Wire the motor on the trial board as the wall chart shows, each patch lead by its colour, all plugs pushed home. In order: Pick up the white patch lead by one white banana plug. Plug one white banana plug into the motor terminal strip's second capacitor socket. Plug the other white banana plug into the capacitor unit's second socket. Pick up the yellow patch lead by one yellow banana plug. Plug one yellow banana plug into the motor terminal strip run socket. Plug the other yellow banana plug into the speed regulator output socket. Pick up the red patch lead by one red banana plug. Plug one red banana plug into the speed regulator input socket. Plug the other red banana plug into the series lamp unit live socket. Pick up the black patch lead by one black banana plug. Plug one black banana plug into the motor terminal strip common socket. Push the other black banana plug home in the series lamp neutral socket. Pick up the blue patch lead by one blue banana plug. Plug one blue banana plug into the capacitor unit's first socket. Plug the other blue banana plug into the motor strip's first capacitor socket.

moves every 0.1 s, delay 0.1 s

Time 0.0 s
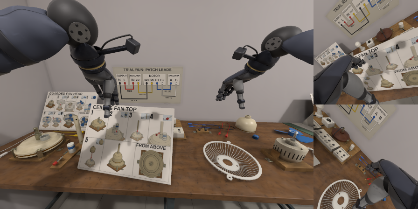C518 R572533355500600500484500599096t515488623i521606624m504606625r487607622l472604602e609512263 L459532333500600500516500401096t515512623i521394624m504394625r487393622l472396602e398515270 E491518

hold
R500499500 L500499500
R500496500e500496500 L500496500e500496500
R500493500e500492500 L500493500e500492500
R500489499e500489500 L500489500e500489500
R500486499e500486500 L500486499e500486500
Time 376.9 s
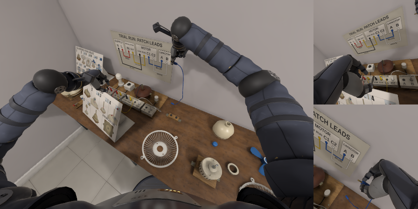C550 R520573389488598514542492590000t515536624i516558626m507545563r490542556l478542551e577556313 L435588349523593528498529404014t515474624i515433626m506457574r490459566l479461559e369585262 E500550

R492448502504495502500
R491448502505494502500t504517494r500501500
R490448502505494502500e489472500
R489448501505494501500e487471499
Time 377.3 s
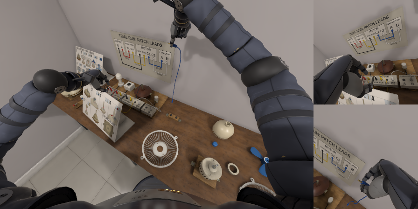C550 R517550390484597520534487593000t516536624i516558626m507545563r490543556l478542551e573546313 L435588349523593528498529404014t515474624i515433626m506457574r490459566l479461559e369585262 E500550

R487449500505494501500e485471498
R485450498504494500500 L501500500
R483451495504495499500 L504501501502504502500
R483453492503497498500 L510502501505508505500
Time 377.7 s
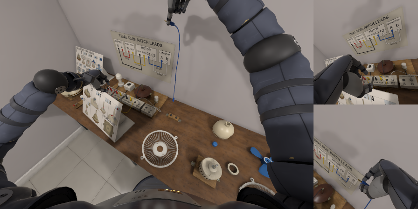C550 R510527390481595524526481595000t517536624i516558626m507545563r490543556l478542551e566533312 L435588350523593528497530405014t515474624i515433626m506457574r490459566l479461559e369585262 E500550

R485458488502500498500t501517494 L518504502507511507500
R488465485501503499500 L526505503509513508500
R492474487501504500500 L533507504512516509500
R496482490501503500500 L537510504513518510500
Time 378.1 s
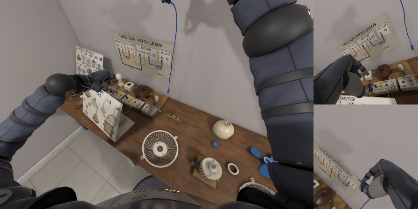C550 R504510385484595526526478594000t516536624i516558626m507545563r490543556l478542551e557521309 L444590351518592536476539411014t515474624i515433626m506457574r490459566l479461559e372588265 E500550

R499491494501502500500 L539511504514519511500
L539510503514518510500
L538510503514518510500
L537510503514519510500
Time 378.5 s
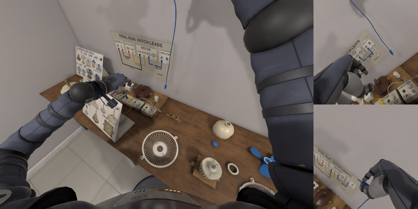C550 R504507383484595528529477593000t516536624i516558626m507545563r490543556l478542551e554518307 L461594353516585549447550432014t515474624i515433626m506457574r490459566l479461559e377594270 E500550

L536510502514518511500
L536510501514518511500
L536509502513518511500
L535508502512518512500
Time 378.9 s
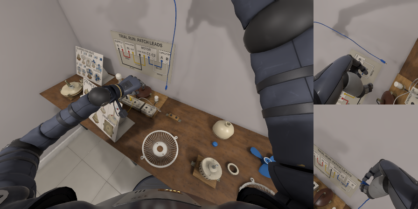C550 R504507383484595528529477593000t516536624i516558626m507545563r490543556l478542551e554518307 L477598355518576562423550461014t515474624i515433626m506457574r490459566l479461559e383597276 E500550

L534507502512518513500
L534506502512518513500
L533505502512518514500
L531504502511517515500
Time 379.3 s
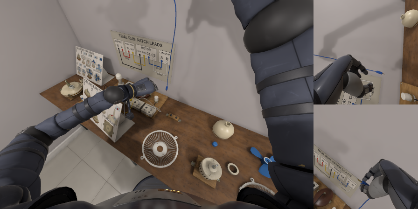C550 R504507383484595528529477593000t516536624i516558626m507545563r490543556l478542551e554518307 L492601356521568570407537493014t515474624i515433626m506457574r490459566l479461559e389594285 E500550

L530502501509517515500
L528501501508517515500
L523500502507515513500
L518499502506513512500
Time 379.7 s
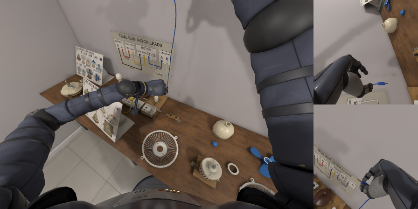C550 R504507383484595528529477593000t516536624i516558626m507545563r490543556l478542551e554518307 L505602357525563574403514521014t515474624i515433626m506457574r490459566l479461559e396584297 E500550

L513499501504510509500
L508499500502507506500
L503499499501504503500
hold
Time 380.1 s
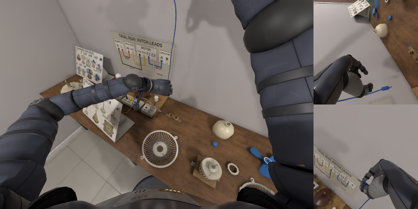C550 R504507383484595528529477593000t516536624i516558626m507545563r490543556l478542551e554518307 L510602357527562574406501534014t515474624i515433626m506457574r490459566l479461559e401577303 E500550

hold
R500499500 L500500500500500500500
hold
hold
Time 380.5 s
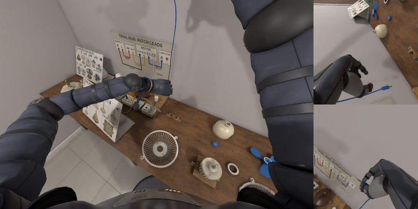C550 R504507383484595528529477593000t516536624i516558626m507545563r490543556l478542551e554518307 L510602357528562574406500535014t515474624i515433626m506457574r490459566l479461559e402576304 E500550

hold
hold
hold
hold
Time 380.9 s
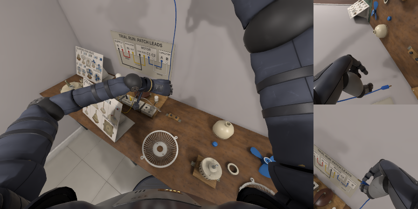C550 R504507383484595528528477593000t516536624i516558626m507545563r490543556l478542551e554517307 L510602357528562574406500535014t515474624i515433626m506457574r490459566l479461559e402576304 E500550

hold
hold
hold
hold
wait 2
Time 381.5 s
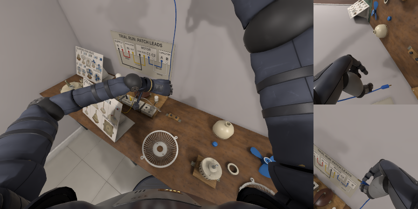C550 R504507383484595528528477593000t516536624i516558626m507545563r490543556l478542551e554517307 L510602357528562574406500535014t515474624i515433626m506457574r490459566l479461559e402576304 E500550

hold
hold
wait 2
L502500502500497501500
L504500506500492501500
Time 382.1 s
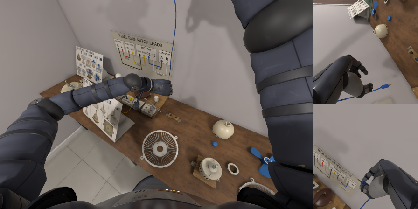C550 R504507383484595528528477593000t516536624i516558626m507545563r490543556l478542551e554517307 L510602357527562574406500534014t515474624i515433626m506457574r490459566l479461559e402576304 E500550

L507500511499487502500
L509501516499483503500
L511504519499479503500
L513508521499476503500
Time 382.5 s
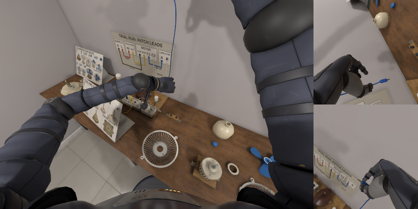C550 R504507383484595528529477593000t516536624i516558626m507545563r490543556l478542551e554517307 L513602363509563577401497514014t515474624i515433626m506457574r490459566l479461559e409579306 E500550

L514512520500475502500
L514516518502475501500
L514522513503475500500e542516501
L515527507504476500500
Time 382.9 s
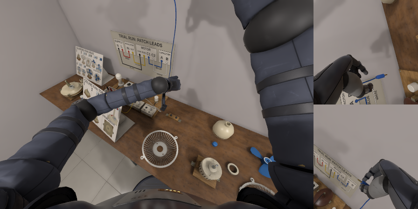C550 R504507383484595528529477593000t516536624i516558626m507545563r490543556l478542551e554517307 L517608372479563575403495476014t515474624i515433626m506457574r490459566l479461559e426585309 E500550

L515526501505479500500
L514523497505483499500
L508516499504487500500
L503509502502491501500
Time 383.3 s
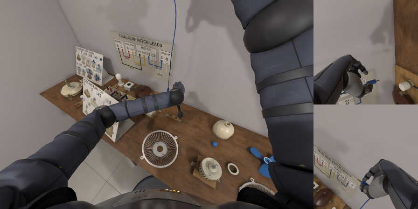C550 R504507383484595528529477593000t516536624i516558626m507545563r490543556l478542551e554518307 L522619372458559569414498449014t515474624i515433626m506457574r490459566l479461559e443592307 E500550

L500504502501495500500
hold
hold
hold
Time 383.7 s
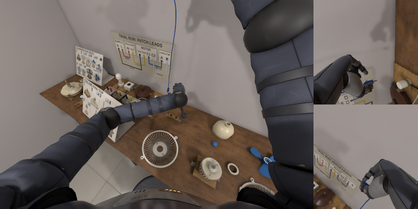C550 R504507383484595528528477593000t516536624i516558626m507545563r490543556l478542551e554518307 L523620373453558567418499443014t515474624i515433626m506457574r490459566l479461559e448594306 E500550

hold
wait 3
L497499505
L494499510
L492499513
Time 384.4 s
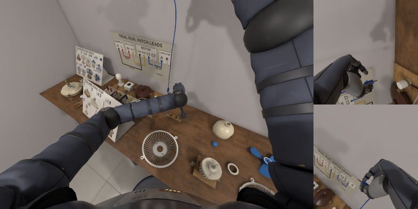C550 R504507383484595528529477593000t516536624i516558626m507545563r490543556l478542551e554518307 L522620374453558567418499443014t515474624i515433626m506457574r490459566l479461559e448593306 E500550

L492500513
L492500511
L494499509
L496499505
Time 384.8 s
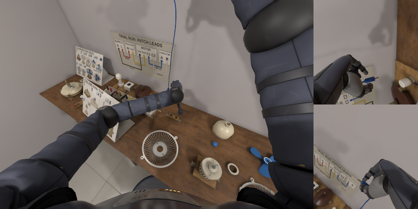C550 R504507383484595528529477593000t516536624i516558626m507545563r490543556l478542551e554518307 L519620379453558567418499443014t515474624i515433626m506457574r490459566l479461559e446592307 E500550

Rt501516494
hold
Lt500496500i500506500
Lt500495500
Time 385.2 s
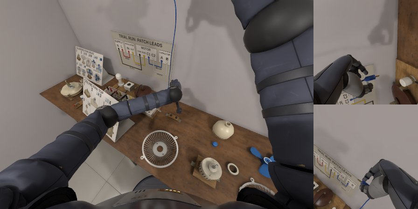C550 R504507383484595528529477593000t516536624i516558626m507545563r490543556l478542551e554518307 L518620380453558567418499443014t515474624i515433626m506457574r490459566l479461559e445592307 E500550

Li500507499
Lt500496500i501507499
Lt500496500
Lt499496500i500504500
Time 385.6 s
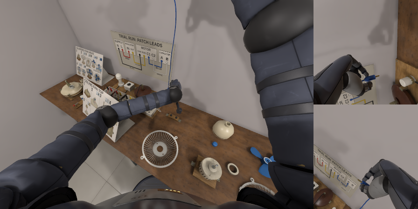C550 R504507383484595528529477593000t516536624i516558626m507545563r490543556l478542551e554518307 L518620380453558567418499443005t515469624i516441625m506457574r490459566l479461559e445592307 E500550

Lt500498499i500502499
L500500500t501492497i501508497m500500498r500500498l500500499
Lt502486495i503514494m501500497r500500497l501500497
Lt502484495i503515494
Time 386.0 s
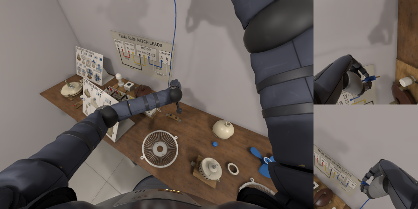C550 R504507383484595528528477593000t516536624i516558626m507545563r490543556l478542551e554518307 L518620380453558567418499443003t515467624i516443625m506457574r490459566l479461559e445592307 E500550

Lm500500497r500500497
Lm500500497r500500497l500500498
Lm500500497l500500498
Lm500500497r500500497l500500498
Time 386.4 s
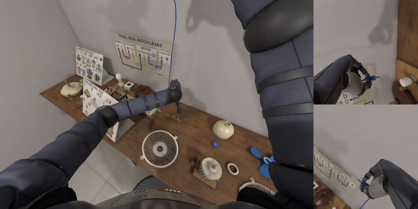C550 R504507383484595528528477593000t516536624i516558626m507545563r490543556l478542551e554518307 L518620380453558567418499443001t515466624i517444625m506456569r490460562l479461556e445592307 E500550

Lm500500497l501499498
Lm500500497r500499497l500499498
hold
R500500499500499499500 L500500500500499500500m500499498r500499498l500499498
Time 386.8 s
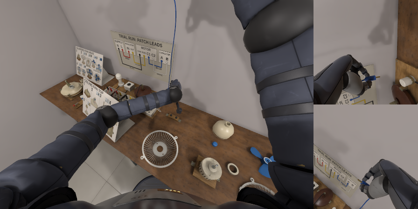C550 R504507383484595528528477593000t516536624i516558626m507545563r490543556l478542551e554518307 L518620380453558567418499443001t515466624i517444625m506456566r490459559l479460553e445592307 E500550

R500502499500497496500 L499501500
R500504499500494492500 L497502499500499500500t502485495m500499498r499499498
R500507498501491487500 L494504498501499500500
R501510496501489484500 L491507498502499500500
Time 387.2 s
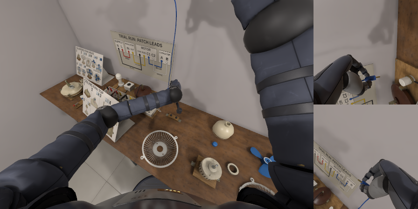C550 R504508383489596527522476594000t516536624i516558626m507545563r490543556l478542551e554518308 L517620380453558566418499442001t515466624i517444625m506455564r490458557l479459552e445593307 E500550

R501515495501487482500e510503501 L489509498502498500500
R501518495501486480500 L488510497
R501520495501485479500 L488510497501498499500e489504498
R501522496501484479500 L488510497502498499500
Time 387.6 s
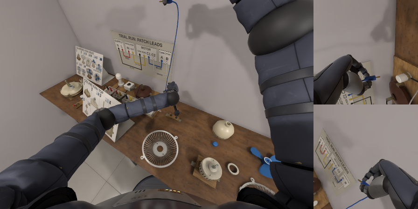C550 R505514381510595529497471596000t516536624i516558626m507545563r490543556l478542551e558519308 L513624379451557566419500441002t515466624i517444625m507455563r490458556l479459551e442595306 E500550

R499524496501484479500 L488510497501498499500
R499525495501484480500 L487511497500497498500
R498526495502484480500 L487510498501497498500
R498528495502485480500 L487511497501497498500t503485495r500499499l500499499
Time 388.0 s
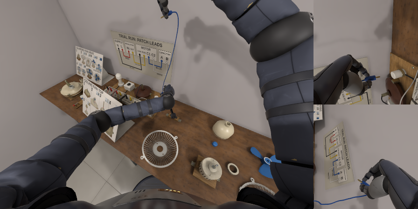C550 R506524379532588536465476591000t516536624i516558626m507545563r490543556l478542551e563524310 L507628378450557565422503438001t515466624i517444625m507455563r490458556l479459551e437598304 E500550

R497531495502485480500 L486511498500496498500
R496532496502484480500 L486510498500496498500
R495534496502484479500e509509501 L485510499500496498500
R494535497503485480500e508508501 L485510499500495498500
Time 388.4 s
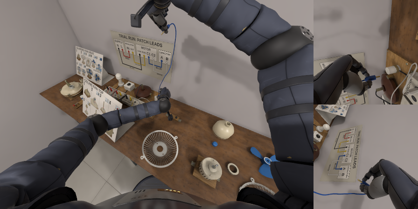C550 R505537378547574548439488578000t516536624i516558626m507545563r490543556l478542551e568530311 L501633377449558563425506434002t516466624i517444625m507455563r490457556l478458550e433601302 E500550

R493537497503485480500 L485510499499494498500
R493539497503484480500 L484510500499494499500
R493541497503485480500 L483511501500494499500
R492542497503485479500 L483511501500494499500
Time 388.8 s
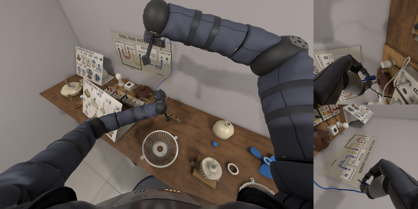C550 R502553377554555563421507561000t516536624i516558626m507545563r490543556l478542551e571535312 L494638377445560558431507428002t516466624i517444625m507455563r490457556l478458550e430603300 E500550

R489544498504485479500 L483511501499494499500
R488545498504485479500e495511503 L482512502499493499500
R488546499504486480500e493510503 L481514502499493500500t500485495i501515494
R489544499505486480500 L481515502499493500500
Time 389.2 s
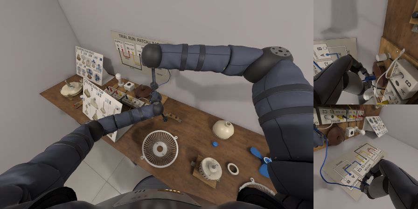C550 R498571377553533578416531544000t515536624i516558626m507545563r490543556l478542551e570540313 L487643377441562552439508421002t516466624i517444625m507455563r490457556l478458550e428605298 E500550

R489541499504488482500 L484517503500493500500e500502498
R491534500503490485500 L487519503500494500500
R494522500502492489500 L492518502500496500500
R497513499501495492500 L495517501500497500500
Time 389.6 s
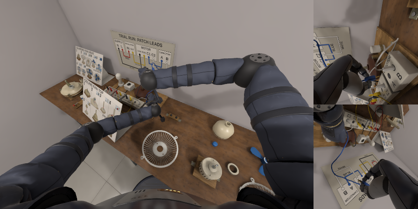C550 R493588377544515589420552531000t515536624i516558626m507545563r490543556l478542551e565545315 L479650378436562546447507416001t515466624i516443625m507455563r490457556l478458550e428607296 E500550

R499505499501497496500 L498510500
L500503499
hold
hold
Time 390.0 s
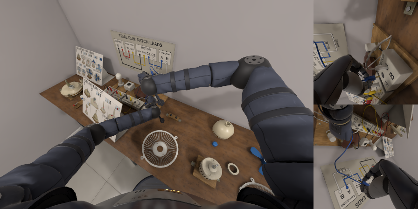C550 R492591377540510591423557528000t515536624i516558626m507545563r490543556l478542551e564546315 L478655379435562544449507414001t515466624i516443625m507455563r490457556l478458550e430608295 E500550

hold
L500505502
L500509503
L501509501
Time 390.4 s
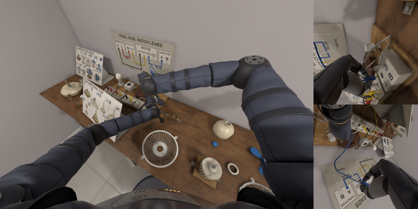C550 R492591377540510591423557528000t515536624i516558626m507545563r490543556l478542551e564546315 L478657379435562544449507414001t515466624i516443625m507455563r490457556l478458550e430609295 E500550

L500506500
L500504500
L500503500
hold
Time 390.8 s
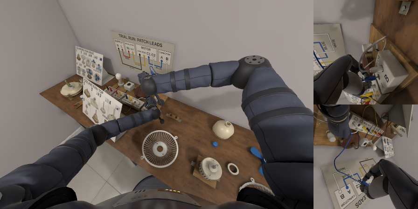C550 R492591377540510591423557528000t515536624i516558626m507545563r490543556l478542551e564546315 L478659379435562544449507414001t515466624i516443625m507455563r490457556l478458550e431609295 E500550

hold
hold
L499503499t504475490i505525488m500500501r500500501l500501501
L498507498t505465482i507534480
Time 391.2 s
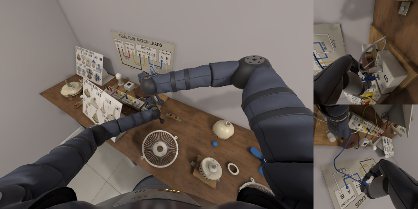C550 R492591377540510591423557528000t515536624i516558626m507545563r490543556l478542551e564546315 L478659379435562544449507414001t514466624i516443625m507455563r490457556l478458550e431609295 E500550

L498509497t506464481i508535479
L497509496
L496508497i508536479m500500499r500499499
L495509498500500500500t506465482i508537478
